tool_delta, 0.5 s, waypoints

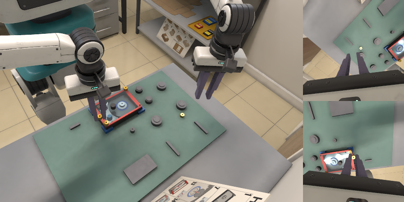R -112 552 374, 1 100 0, -93 0 -36, 13. L 207 497 436, 0 100 0, -100 0 -5, 24. Base. Camera 634, 7 78 62, 100 -9 0

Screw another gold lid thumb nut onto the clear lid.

R439507505500499467487 L500500500 B500500500
